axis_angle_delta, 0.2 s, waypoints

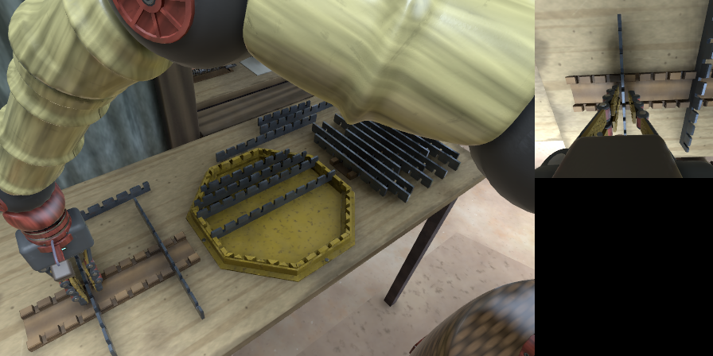R 594 464 44, 0 -1 -100, 9 -100 1, 18. Base. Camera 141 358 662, 61 -38 -69, -50 -86 3

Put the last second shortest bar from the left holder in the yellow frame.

position: -0.1 -0.1 -0.8; rotation: 0.56 -0.74 0.38 0.1
